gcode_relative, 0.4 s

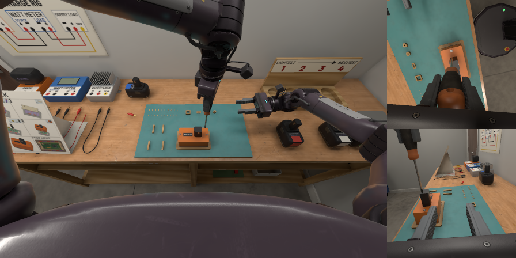R 547 -213 1037, 0 99 -11, 100 0 0, 46. L 454 -54 1160, 1 0 -100, -94 33 -1, 33. Base. Head 0 58. Camera 126 -4 1527, 53 0 -85, 0 -100 0

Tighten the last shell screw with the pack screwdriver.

T2 G91 G1 X-0.6 Y54.3 Z8.8 A-0.1 B-0.1 C43.5 S24.0
